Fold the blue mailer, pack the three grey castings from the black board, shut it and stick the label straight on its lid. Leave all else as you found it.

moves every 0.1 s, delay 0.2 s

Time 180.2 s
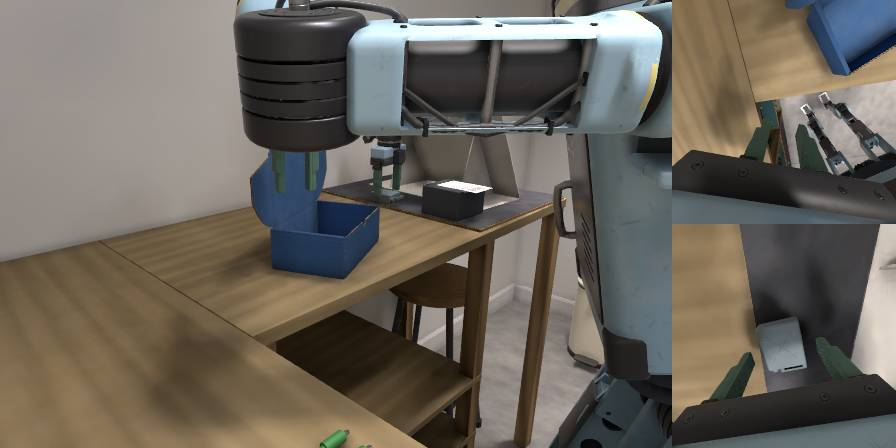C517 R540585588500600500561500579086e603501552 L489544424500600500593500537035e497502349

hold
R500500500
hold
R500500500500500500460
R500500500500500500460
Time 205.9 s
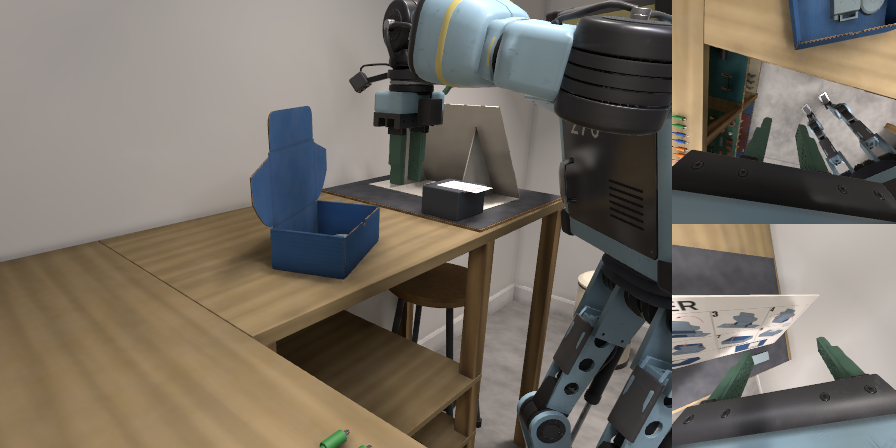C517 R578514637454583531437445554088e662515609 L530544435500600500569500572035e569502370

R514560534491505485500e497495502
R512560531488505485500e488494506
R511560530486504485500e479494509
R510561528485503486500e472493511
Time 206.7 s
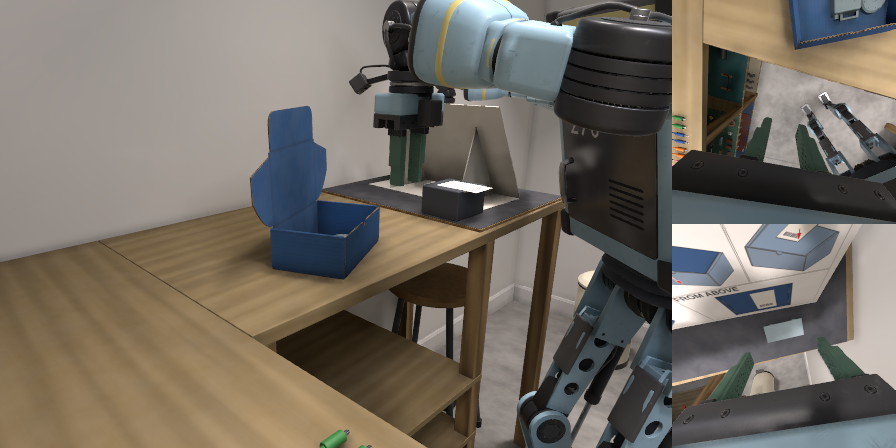C517 R590566664496600504431495572088e654512612 L530544435500600500569500572035e569502370

hold
hold
hold
hold
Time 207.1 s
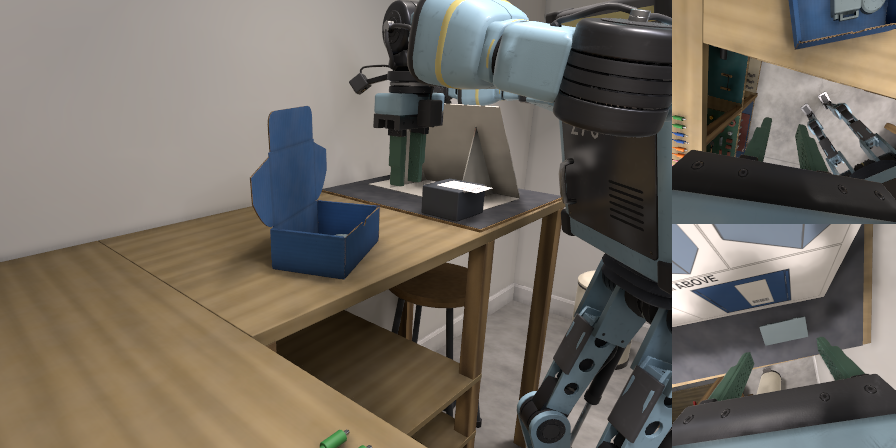C517 R590572666499600500432500573088e647512614 L530544435500600500569500572035e569502370

hold
R499500500
hold
R499500500500500499500
hold
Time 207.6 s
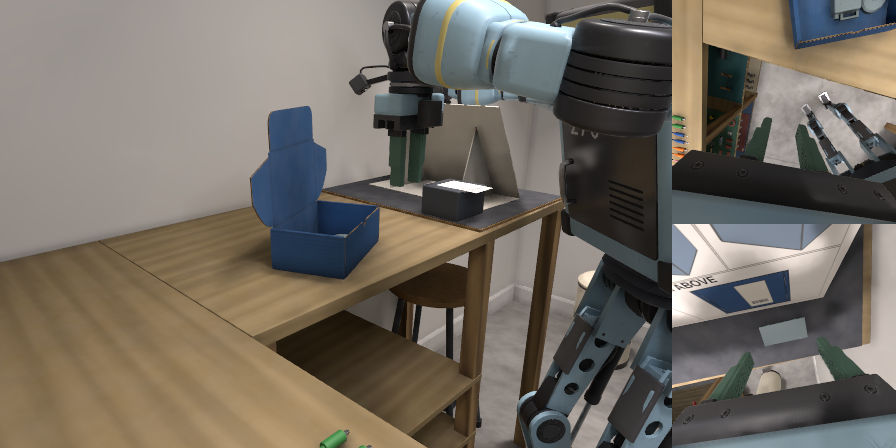C517 R590572666499600500432500573088e647512614 L530544435500600500569500572035e569503370

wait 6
R501500500
hold
hold
hold
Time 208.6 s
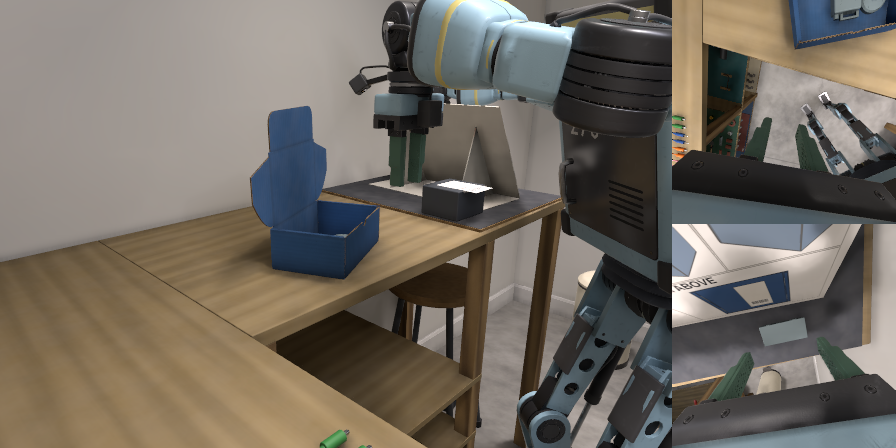C517 R590572666500600500432500573088e647511614 L530544435500600500569500572035e569503370

R499513499500501500518
R497527498
R497531498
R499529499
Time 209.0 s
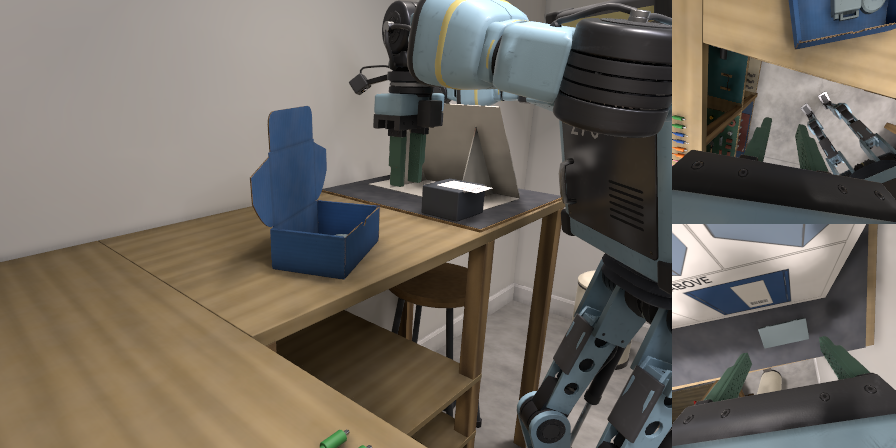C517 R590576665500600500432500574102e647512614 L530544435500600500569500572035e569503370

R500524500
R500518500
R500510500
Re500505500
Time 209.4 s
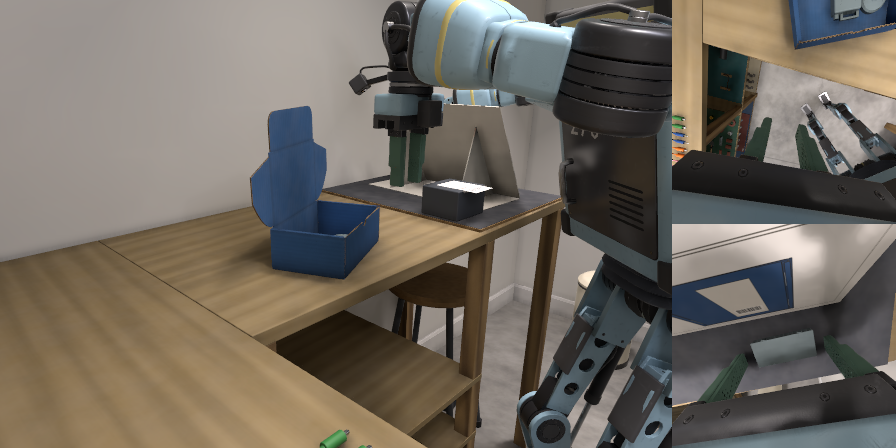C517 R589587665500600500432500574106e644513614 L530544435500600500569500572035e569503370

hold
hold
R500500500500500500460
R500500500500500500460
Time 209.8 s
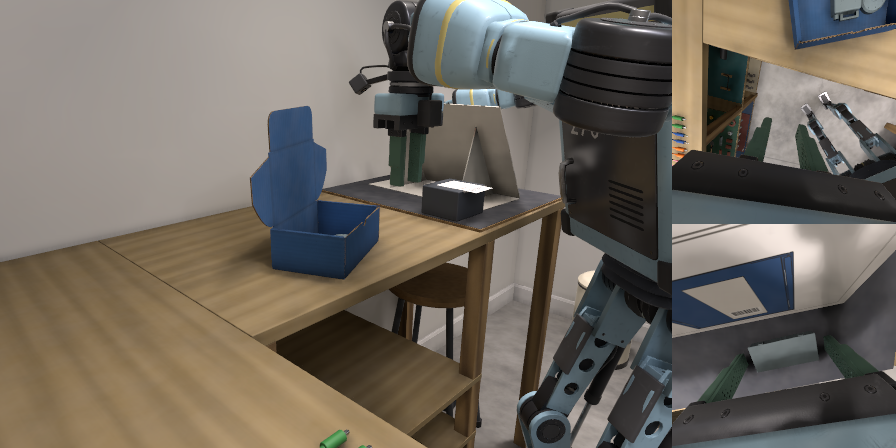C517 R589589665500600500432500574106e643514614 L530544435500600500569500572035e569502370

R500500500500500500466
hold
R500498500
R500489500
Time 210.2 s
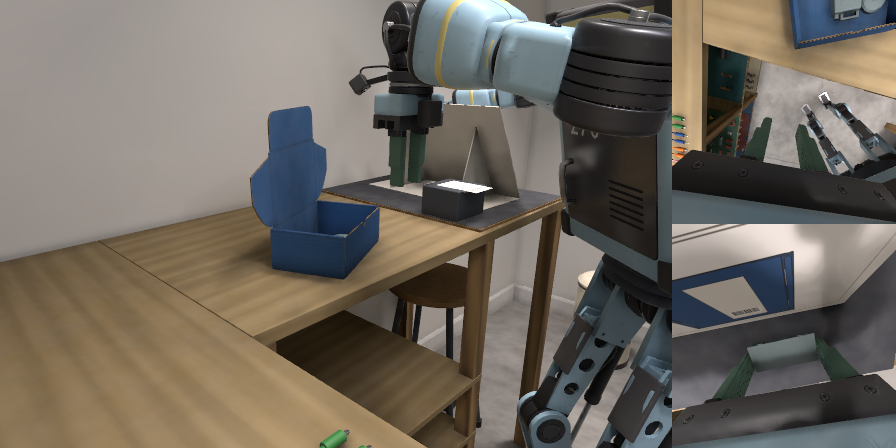C517 R589589665500600500432500574081e643514614 L530544435500600500569500572035e569502370

R500477500
R502465499
R504457498
R506454497
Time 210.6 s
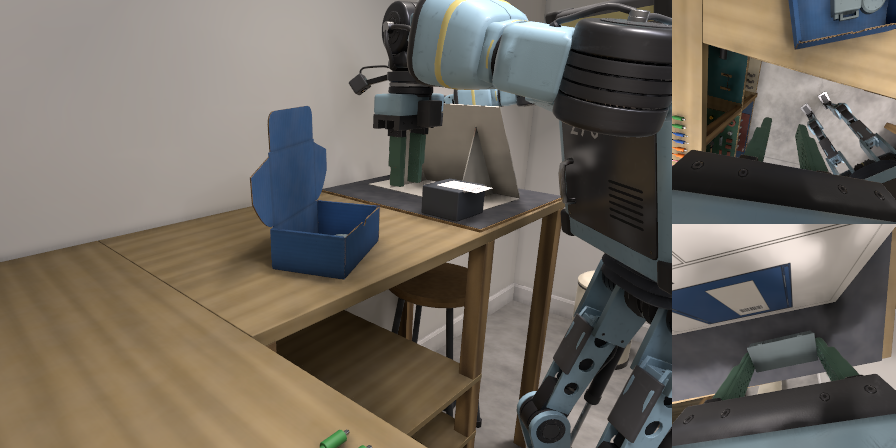C517 R589582665500600500432500574081e645513614 L530544435500600500569500572035e569503370

R506457497e508497499
R505474498
R501491499
hold
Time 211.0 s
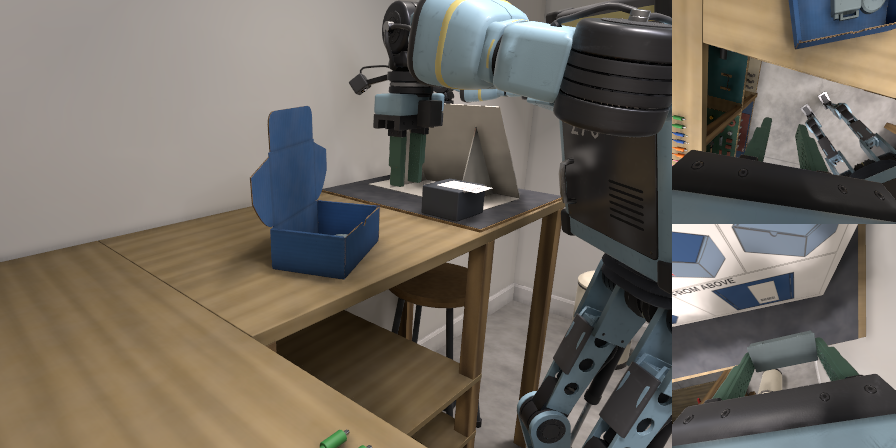C517 R592563664500600500432500573081e650511614 L530544435500600500569500572035e569502370

hold
B500501499
R500500500 B503504491
R500500500 B508511477
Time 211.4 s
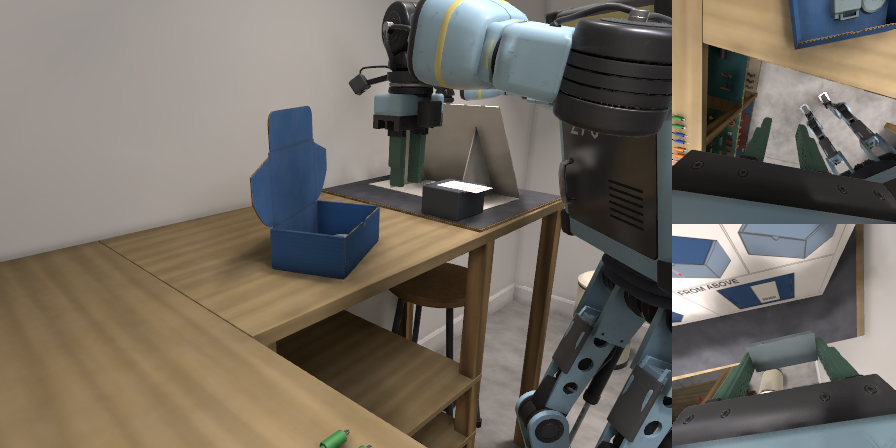C517 R592563664500600500432500574081e650511614 L530544435500600500569500572035e569502370

B513519461
B518525448
B521529440
B522530437
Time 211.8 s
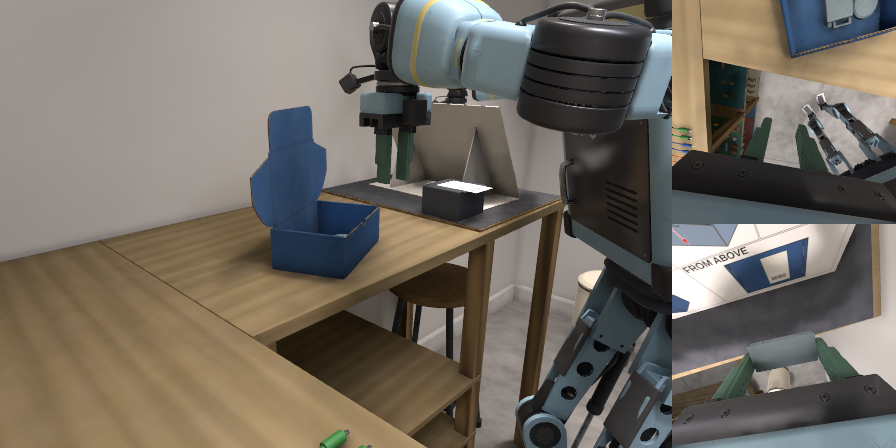C517 R605563662500600500439500579081e656511608 L524544439500600500575500566035e560502370

B521529439
B519526445
B515521455
B510514469
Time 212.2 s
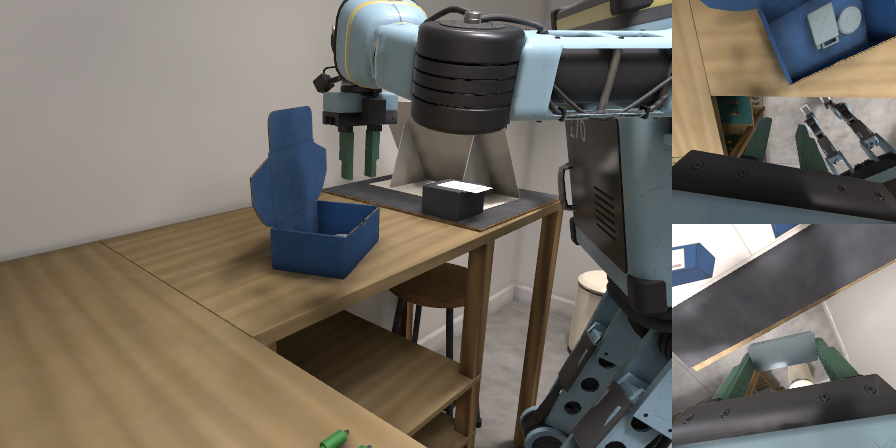C517 R632563652500600500454500589081e673511590 L512544448500600500586500551035e534502374

B504506486
hold
hold
hold
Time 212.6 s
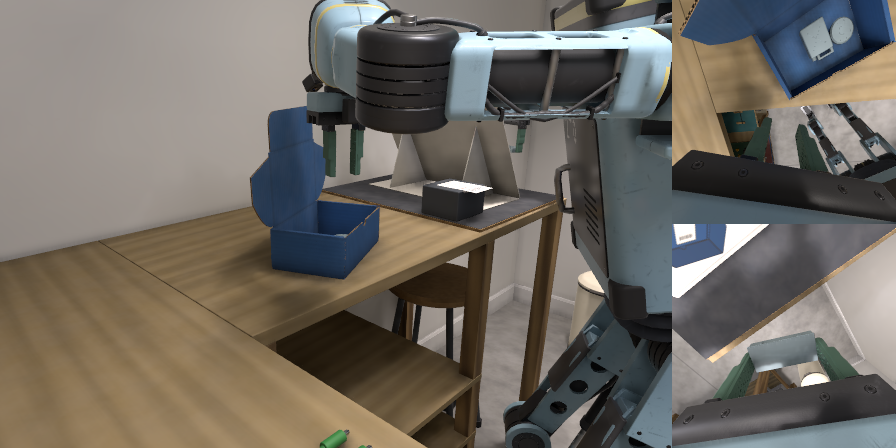C517 R643562646500600500461500592081e681511579 L507544452500600500590500544035e521502378

hold
hold
hold
hold
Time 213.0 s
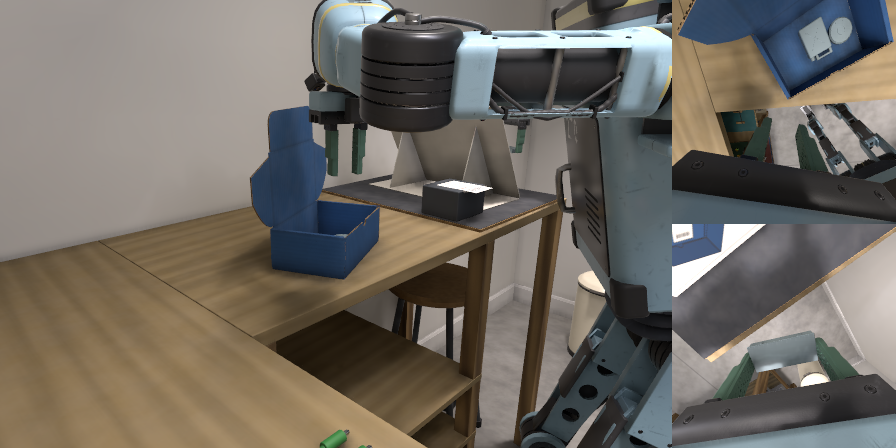C517 R643563647500600500461500592081e681511580 L507544452500600500590500544035e522502378

hold
hold
R487477488501498506500 L492500492500506500500
R473454476503496513500 L485500484500513500500
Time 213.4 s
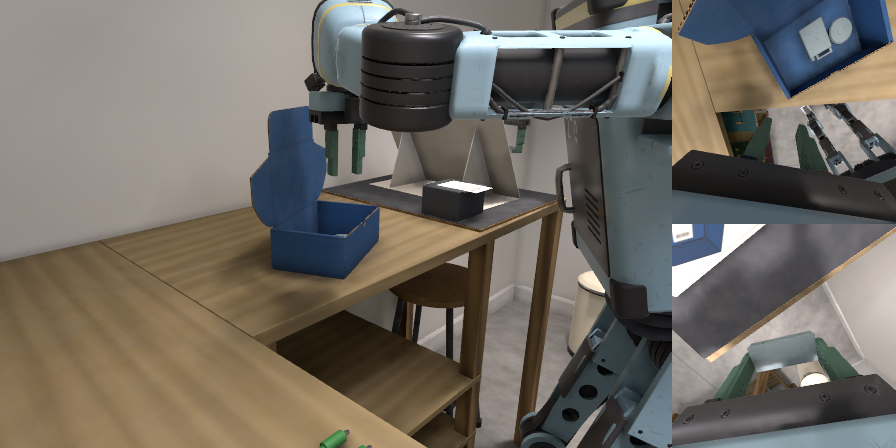C517 R643563647500600500461500592081e681511580 L508544453500600500590500544035e522502378

R466447468504495516500e516509487 L482499480500515500500
R463451464503495517500e511511490 L481500481500515500500
R461454464503495517500e507510493 L481500483500516500500
R461454464503494517500e503509496 L481499483499516500500
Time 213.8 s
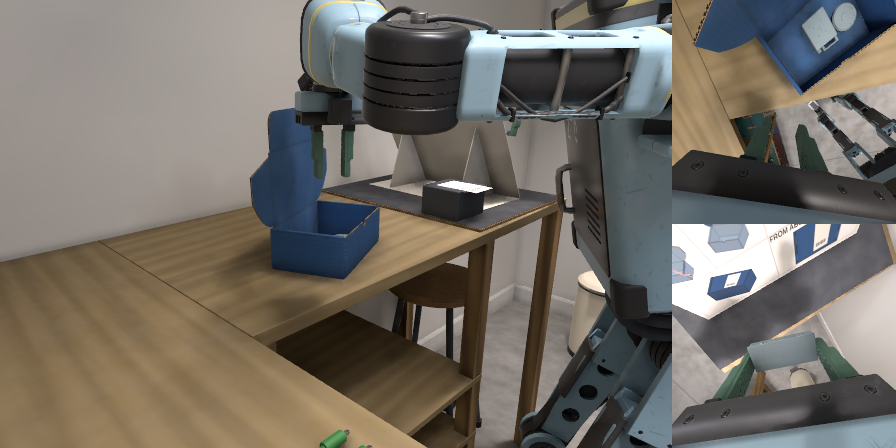C517 R632545636482598504457488590081e686512576 L501544446500600500596500528035e522502374

R461455462502494516500e498507500 L482500482499515500500
R461455460501493514500e492504505 L482500481500515500500
R460455459501493512500 L482500481500515500500
R461456459500493509500 L481500482500515500500
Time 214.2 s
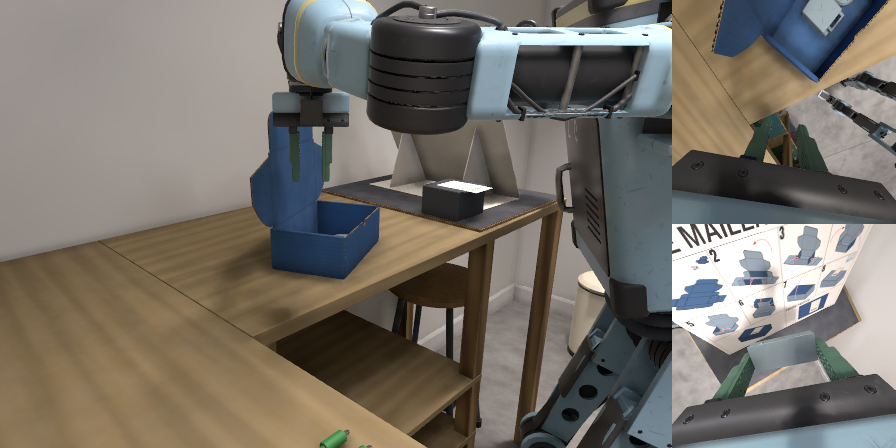C517 R615526620459591506454474585081e687516574 L493544438500600500600500504035e523502369

R461460457498492506500 L481499482500515500500
R460465454497491503500e474485519 L482499482500515500500
R459474450497491500500e471483519 L482500482499515501500
R459484448497491498500e468481518 L482500483499515501500
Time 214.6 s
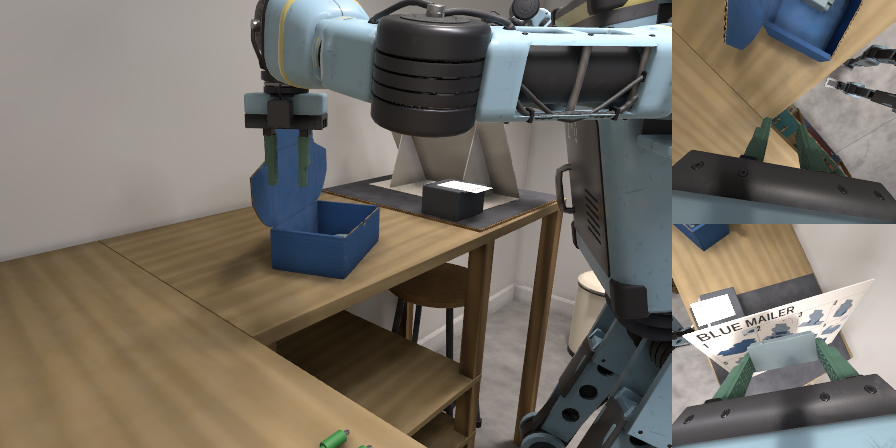C517 R598508602449586500448469580081e681513579 L485544430501600500598499481035e524502365

R460497447498492497500 L489501490500509500500
R460505447500493496500
R461513447502494495500
R461517448502494495500 L501500500
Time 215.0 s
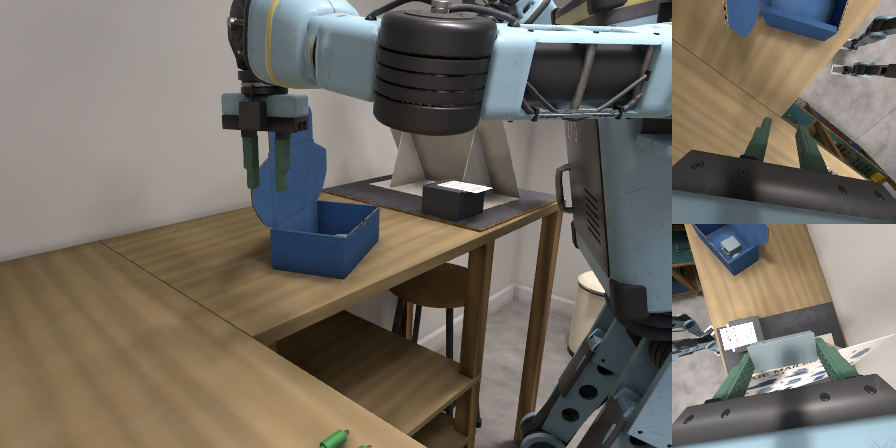C517 R580503580453588492438473574081e668505587 L479544424500600500594500465035e525501364

R460520449502495495500
R460521450503495495500
R460521450503495495500e440479502
R460522450503495495500e435480496
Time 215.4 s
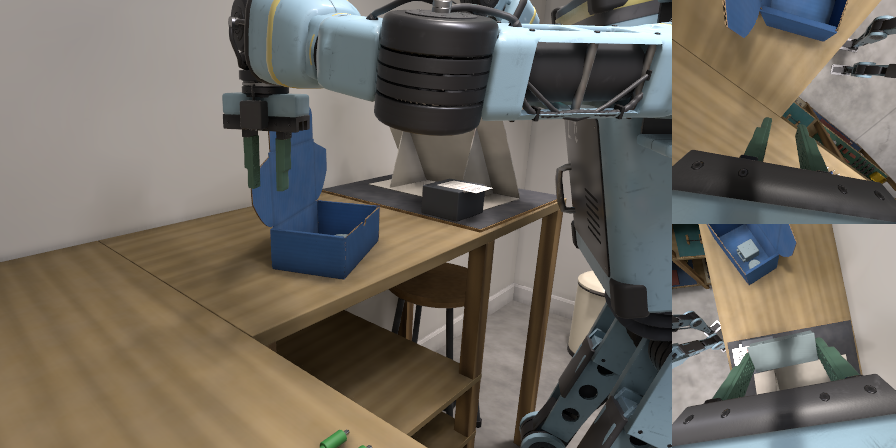C517 R563511557461592492430476568081e650496592 L479544424500600500594500465035e525501363

R459521451504495494500e431481490
R459521452503495494500e429484482
R458522452503495494500e431489477
R459523452503495494500e432492470
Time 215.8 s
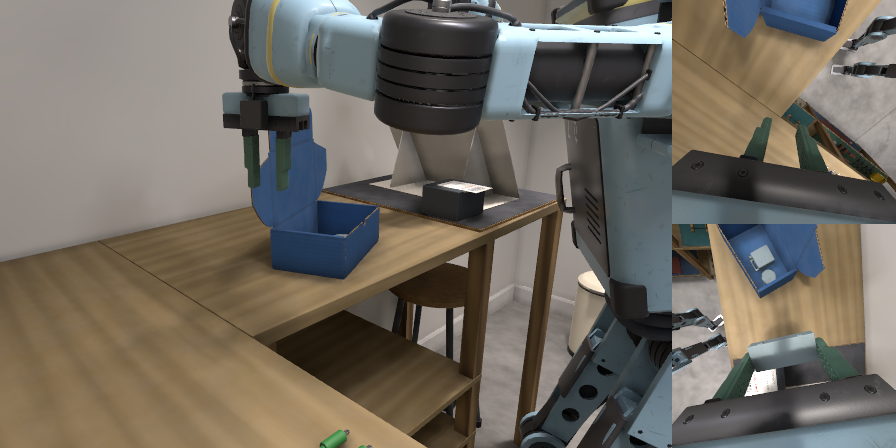C517 R546520536470595494423479561081e621487590 L479544424500600500594500465035e525501363

R459522452503495494500e436495464
R459523453503495494500e440500459
R460526453502495494500e445504455
R461529453502494494500e450509452
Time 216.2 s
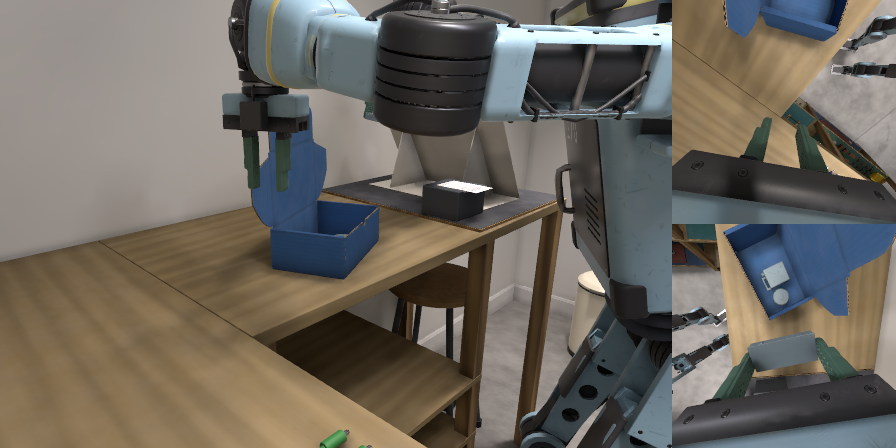C517 R529530515480598497417485554081e592483578 L479544424500600500594500465035e525501363

R462530454502494494500e455512449
R464533454502494494500e460516447
R466537455501493495500e465520445
R468539457501493495500
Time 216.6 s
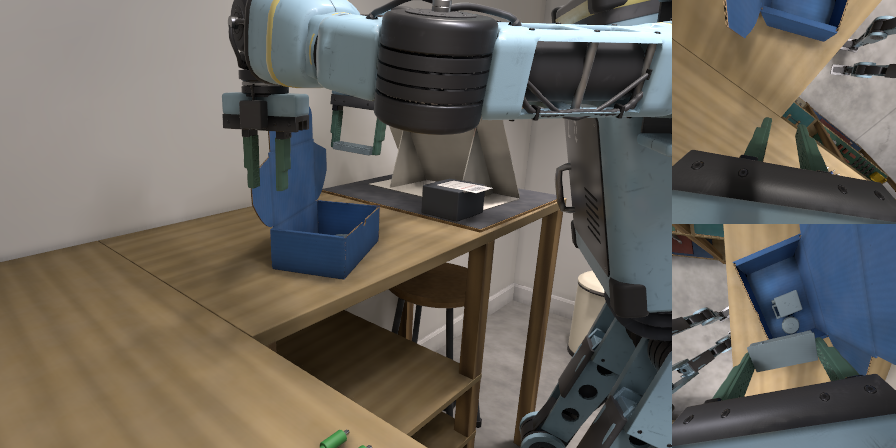C517 R512542494491600499412493546081e569486557 L479544424500600500594500465035e525501363

R472543461501494496500
R477547467501494497500 L500501500
R486531482
R494510495500499500500
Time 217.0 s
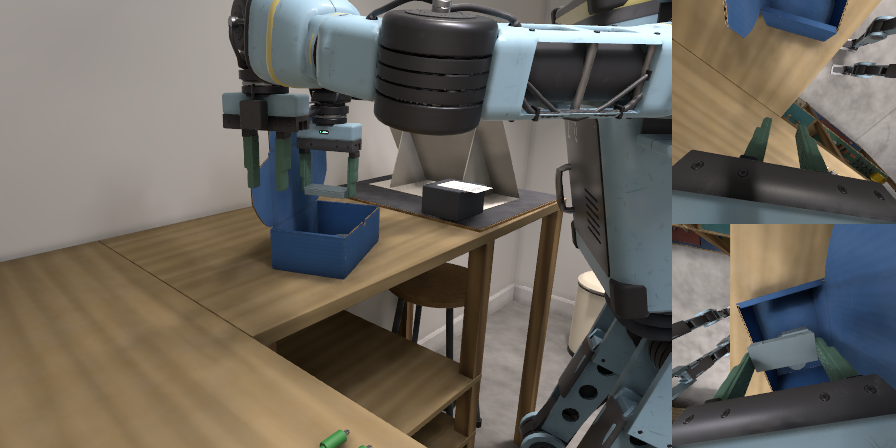C517 R500560476500600500407500537081e556497532 L479544424500600500594500465035e525501363

R498500502
hold
hold
hold
